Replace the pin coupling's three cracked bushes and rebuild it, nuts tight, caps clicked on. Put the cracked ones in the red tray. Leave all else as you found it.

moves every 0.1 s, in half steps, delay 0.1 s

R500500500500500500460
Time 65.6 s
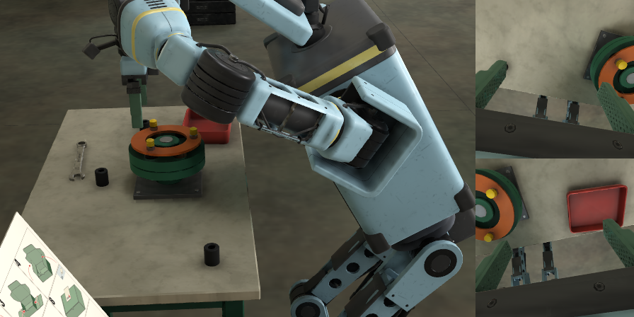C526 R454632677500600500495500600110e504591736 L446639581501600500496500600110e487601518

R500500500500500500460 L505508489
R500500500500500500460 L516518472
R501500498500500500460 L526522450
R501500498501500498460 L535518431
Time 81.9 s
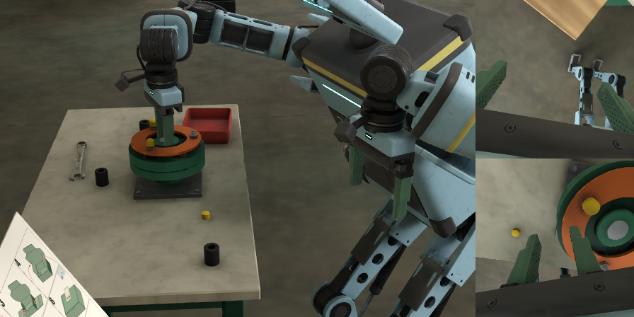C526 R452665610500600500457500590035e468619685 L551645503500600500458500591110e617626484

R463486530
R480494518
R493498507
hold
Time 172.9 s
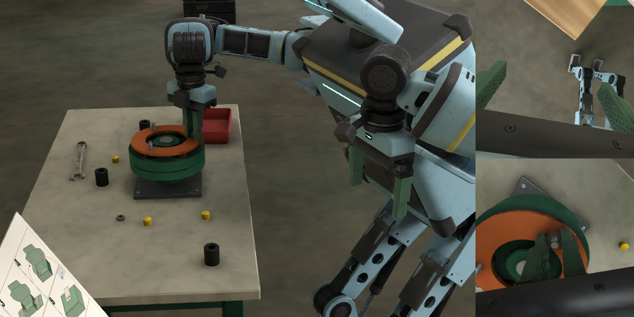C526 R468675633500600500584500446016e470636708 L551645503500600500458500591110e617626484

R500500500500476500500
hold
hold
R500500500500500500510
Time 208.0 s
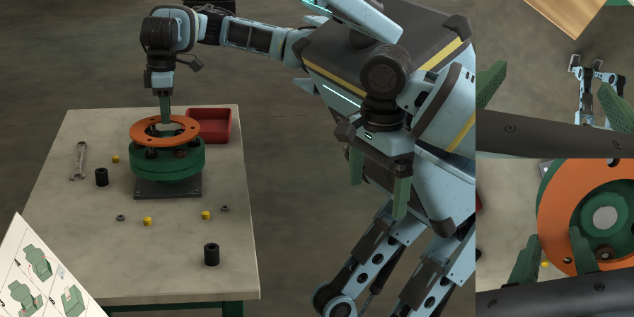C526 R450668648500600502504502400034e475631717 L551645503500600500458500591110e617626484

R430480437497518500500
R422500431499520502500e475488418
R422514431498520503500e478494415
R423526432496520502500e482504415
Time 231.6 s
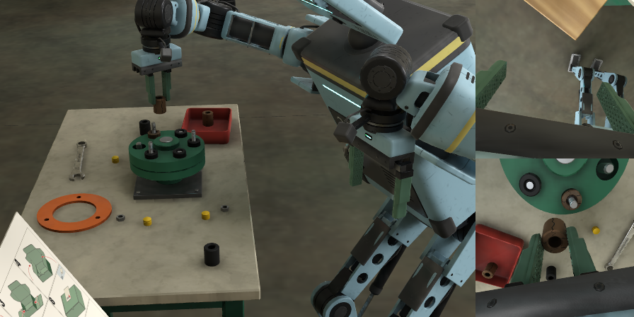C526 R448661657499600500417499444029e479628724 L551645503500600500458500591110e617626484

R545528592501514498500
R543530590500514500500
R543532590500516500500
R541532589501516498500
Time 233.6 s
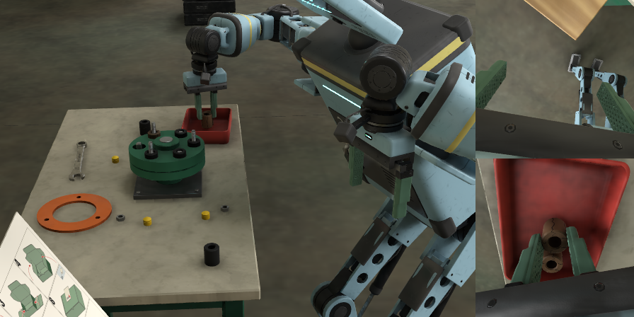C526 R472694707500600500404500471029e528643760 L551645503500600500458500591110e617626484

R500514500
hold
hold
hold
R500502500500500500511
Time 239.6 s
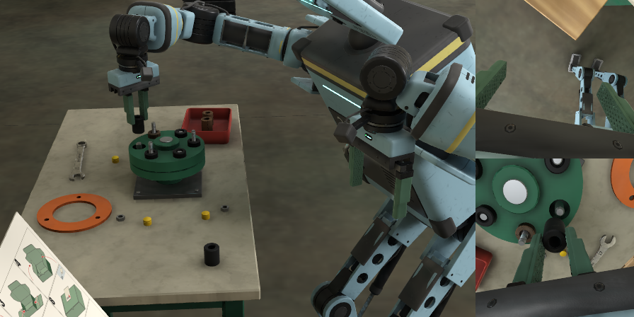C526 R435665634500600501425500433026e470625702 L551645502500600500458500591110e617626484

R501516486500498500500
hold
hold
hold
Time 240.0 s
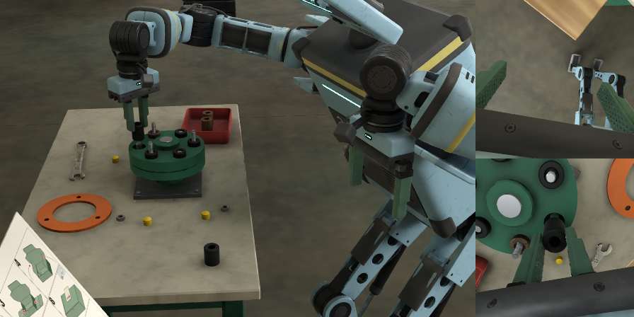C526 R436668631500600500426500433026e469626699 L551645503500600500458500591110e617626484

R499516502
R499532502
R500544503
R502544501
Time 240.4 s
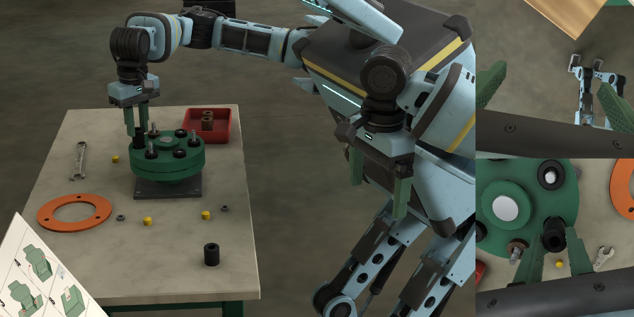C526 R435672632500600501426500433026e468628699 L551645503500600500458500591110e617626484

R501552498
R501542498500500497504
R501520498
R501504498498500499504
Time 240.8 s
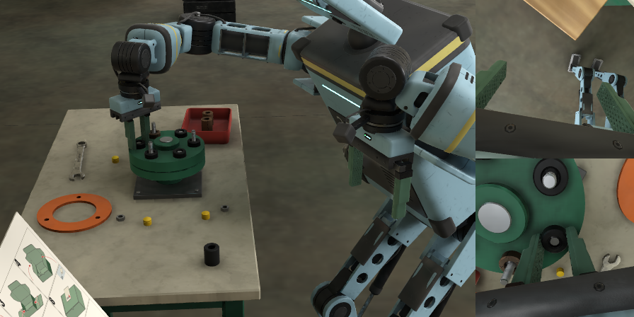C526 R435679632500600500426500433028e468632700 L551645503500600500458500591110e617626484

hold
hold
R501504498500500500500
hold
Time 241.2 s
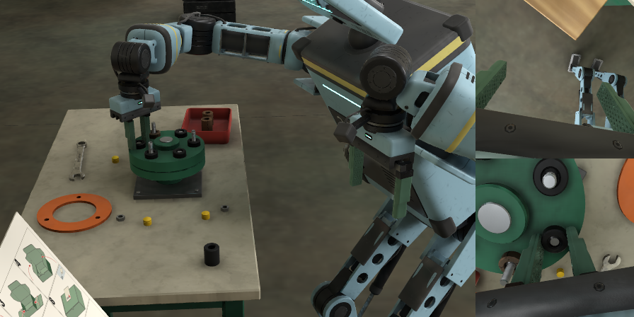C526 R435679632500600500426500433029e468632700 L551645503500600500458500591110e617626484

hold
R501504498500500500511
hold
hold
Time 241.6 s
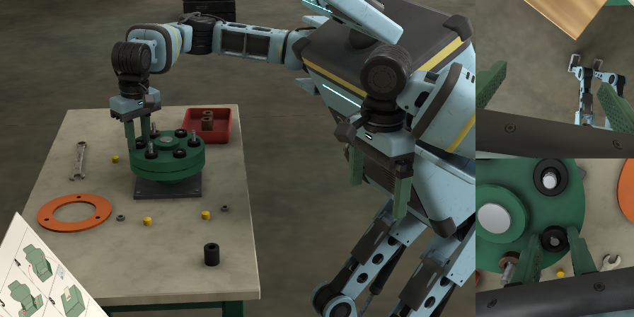C526 R436680632500600501426500433037e468632700 L551645503500600500458500591110e617626484

hold
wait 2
R500478500
R500454503500500500504e501476498
R507438515e507468510
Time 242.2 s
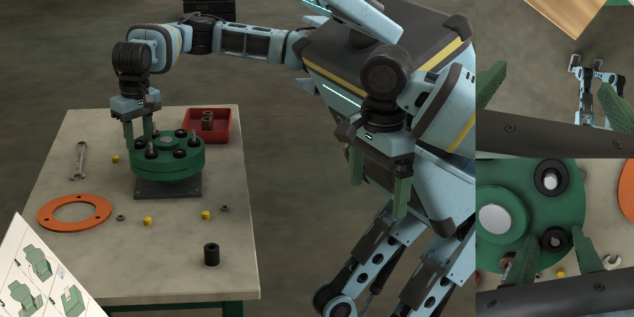C526 R436678632500600500426500433040e468631700 L551645503500600500458500591110e617626484

R515442531
R523456546
R527474554
R527488552
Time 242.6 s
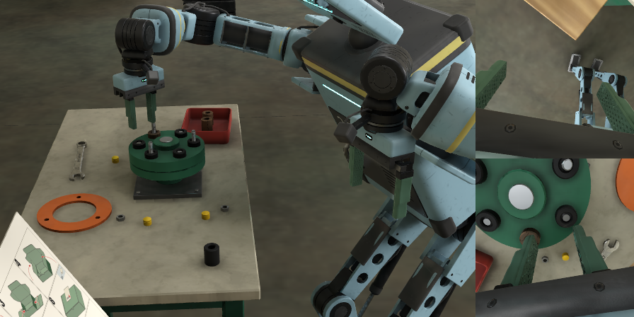C526 R439667637499600500426500433044e470626706 L551645502500600500458500591110e617626484

R521494540
R511496523
hold
R500500500
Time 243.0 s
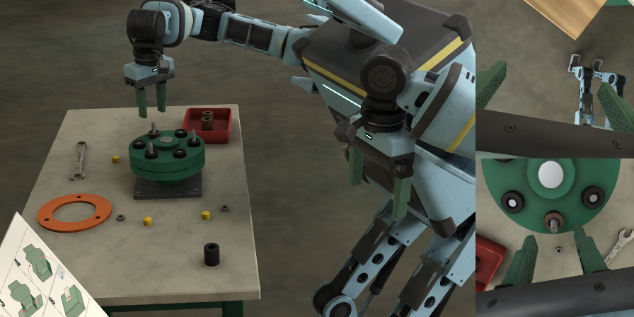C526 R443665646499600500426500433044e474627714 L551645503500600500458500591110e617626484

hold
R500504500
R500524500
R500546500
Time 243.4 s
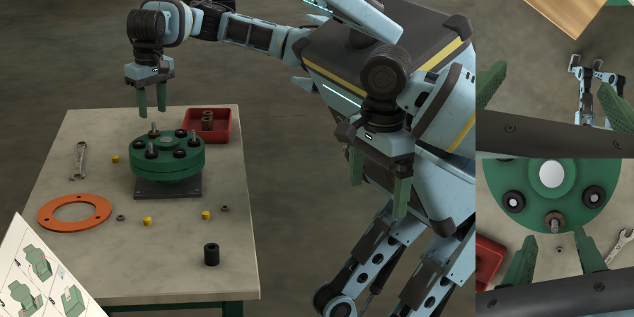C526 R443665646500600500426500433044e474627714 L551645503500600500458500591110e617626484

R499556502e501518508
R500552500e501514506
R500540500e500510503
R500530500
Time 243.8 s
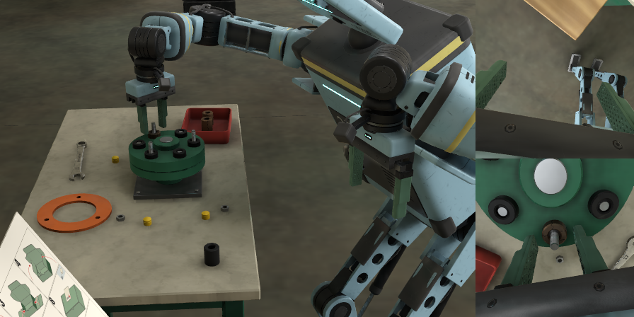C526 R443676646500600500426500433044e474630715 L551645503500600500458500591110e617626484

R500514500
hold
hold
R500500500498500499479
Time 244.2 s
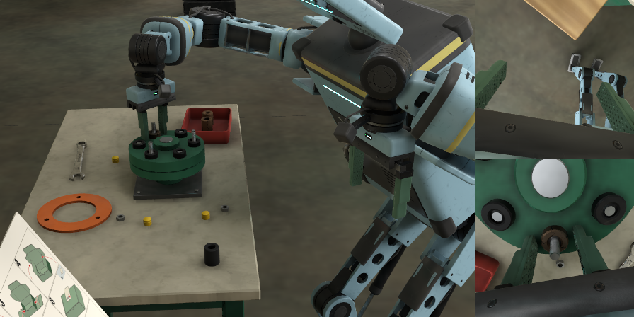C526 R443679646500600500426500433044e474632716 L551645503500600500458500591110e617626484

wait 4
R500500500500500500492
hold
hold
R500478500
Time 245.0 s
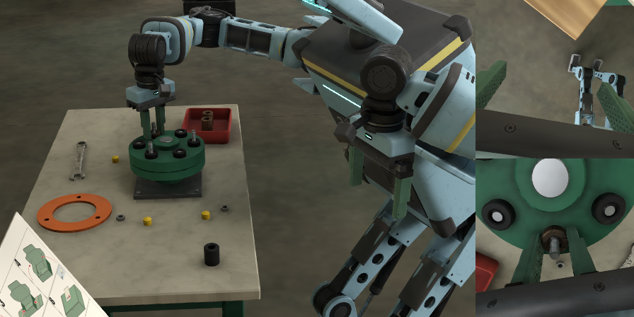C526 R443679646500600499426500433029e474632716 L551645503500600500458500591110e617626484

R500456500
R500438500
R502432501503500500500
R506428509503502500500
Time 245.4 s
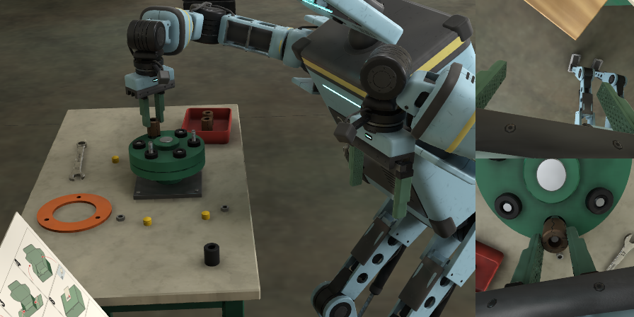C526 R443669646500600499426500433029e474629715 L551645503500600500458500591110e617626484

R514438525500506500500
R530472554500514500500e526494549
R542512578500520500500e542510578
R548534587500520500500
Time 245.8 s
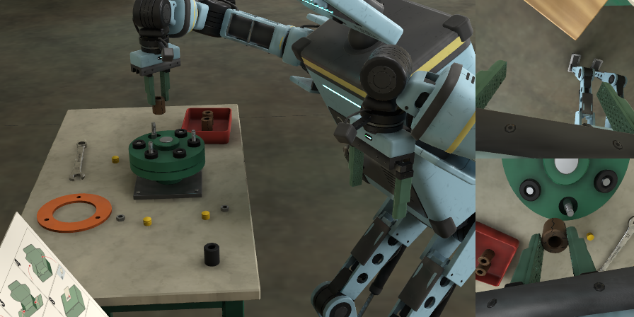C526 R448660654500600500421500438029e477626719 L551645502500600500458500591110e617626484

R548540587500520500500
R548544584501520498500
R548546584500522497500
R546546583501522498500
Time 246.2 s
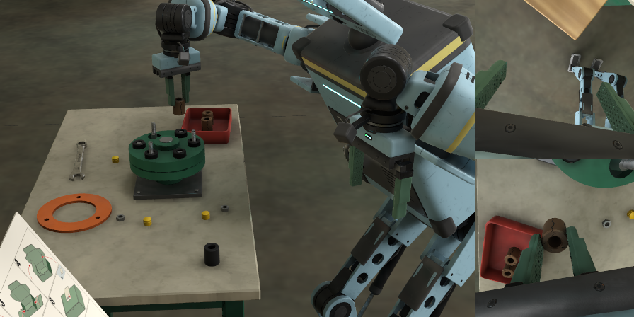C526 R458669672500600500413500451029e489632737 L551645503500600500458500591110e617626484

R545546582500520500500
R542542575500518500500
R537538564501516498500
R530532551501514498500
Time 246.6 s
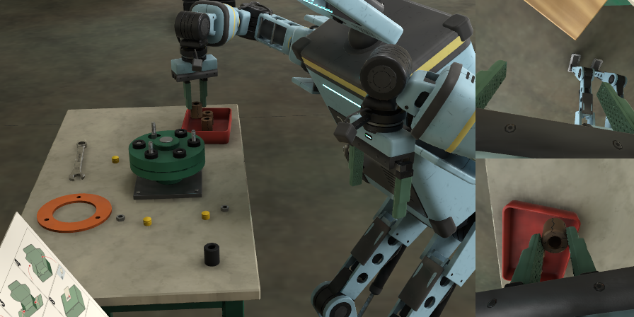C526 R468679689500600500407500465029e506638751 L551645503500600500458500591110e617626484

R521524540500510500500
R512512521500506500500
R505504506
R500500500
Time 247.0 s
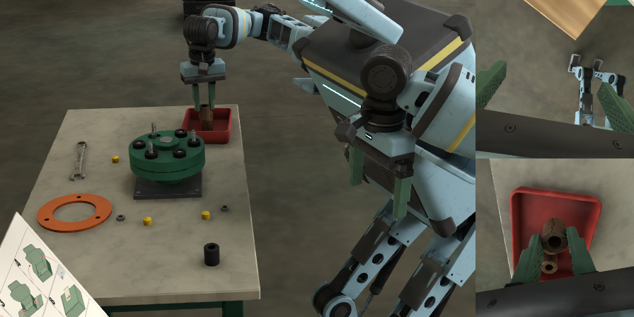C526 R472683696500600500404500471029e517641756 L551645503500600500458500591110e617626484

hold
hold
R500500500
R500514500
R500536500
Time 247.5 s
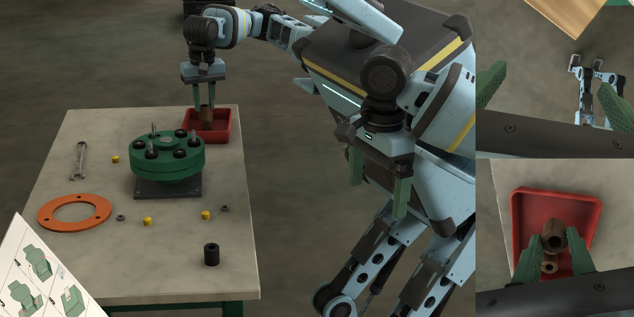C526 R472683696500600500404500471029e517641756 L551645503500600500458500591110e617626484

R500552500e506508505
R500552500e506510502 Le498504499
R502544501
R500530500
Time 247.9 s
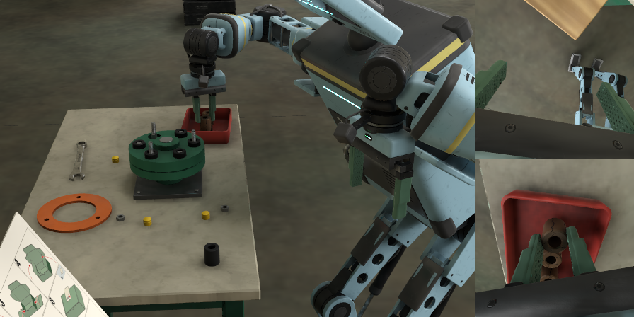C526 R472692696501600500404501471029e518642757 L551645503500600500458500591110e617627484

R500520500
R500508500
R500502500
hold
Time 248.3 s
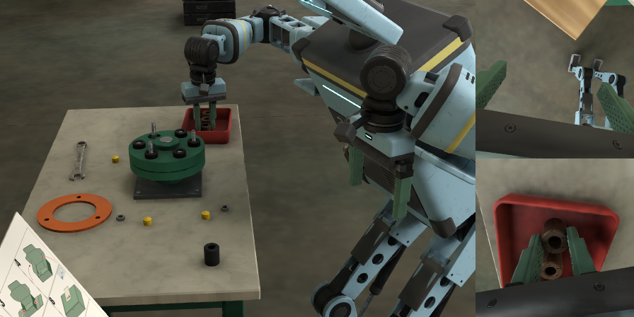C526 R472697696500600500404500471029e518642757 L551645503500600500458500591110e617626484

hold
R500502500500500500511
hold
hold
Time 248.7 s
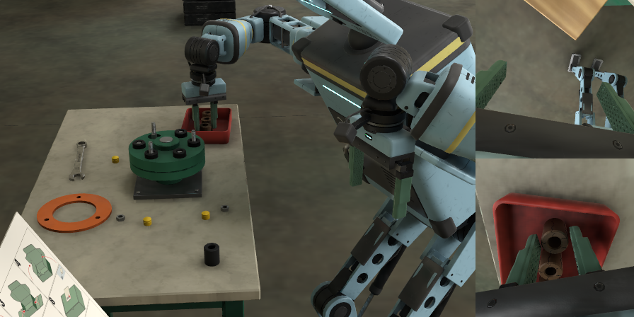C526 R472697696500600500404500471040e518642757 L551645503500600500458500591110e617626484

hold
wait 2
R500472500
R500444497500500500508
R501424486
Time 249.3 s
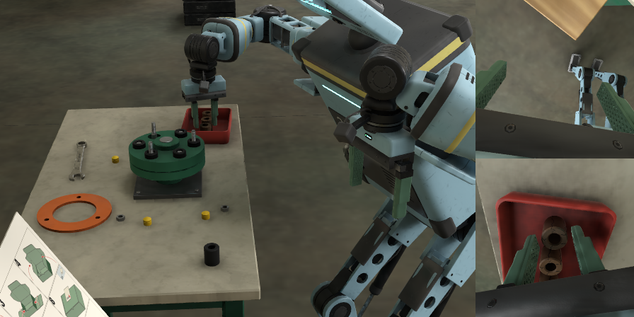C526 R472693696500600500404500471040e518642757 L551645503500600500458500591110e617626484

R501416468
R504422444
R505436422
R505450407
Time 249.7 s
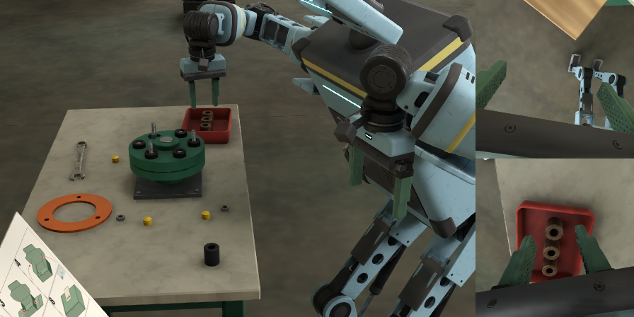C526 R472676687500600500404500471048e511639754 L551645503500600500458500591110e617626484

R506462400e415464436
R508474397e420456427
R507482394e423462422
R507488394e428470416
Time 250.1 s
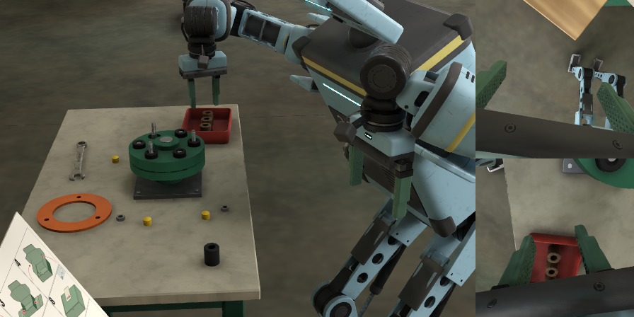C526 R474669665500600500404500471048e492632740 L551645503500600500458500591110e617626484

R507490394e434474407
R506494393e442472403
R506498393
R507500391
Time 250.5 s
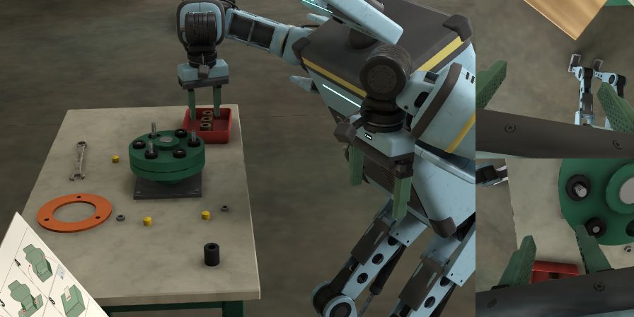C526 R475667642501600500404501471048e477626721 L551645503500600500458500591110e617626484

R507504394
R507506394e473484394
R506508393e480488394
R507510391e486494393
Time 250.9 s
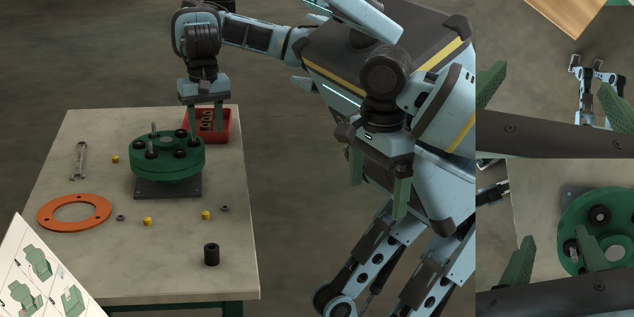C526 R476668619501600500404501471048e469622698 L551645503500600500458500591110e617626484

R509514393499500502500e493498394
R507514394e501496397
R506516396e507502399
R506516396e512508398
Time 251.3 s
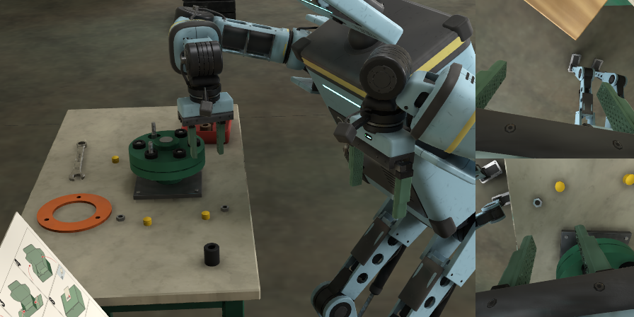C526 R478670596500600500404500471048e467621675 L551645503500600500458500591110e617626484

R506520396e518512400
R505522395e527508398
R506526396
R506528396
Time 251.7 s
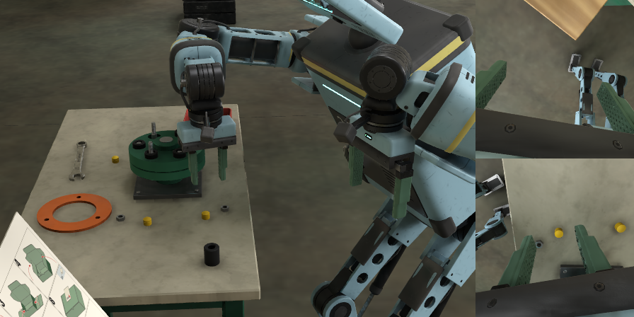C526 R479675574500600501404501471048e471623652 L551645503500600500458500591110e617626484

R506532400
R506532410
R504534424
R501536444
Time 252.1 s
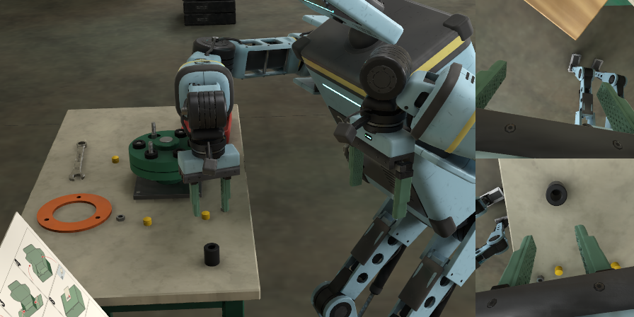C526 R480681553501600501404501471048e481628632 L551645502500600500458500591110e617626484

R499534464
R497522483
hold
R498500499
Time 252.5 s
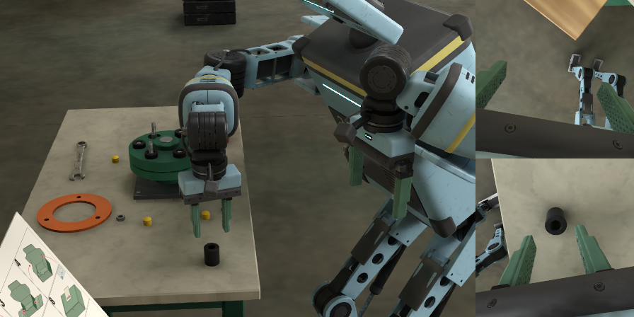C526 R480687546500600500404500471048e487633623 L551645503500600500458500591110e617626484

hold
hold
R500518500
R500536500e498514499
R500542500e499514502
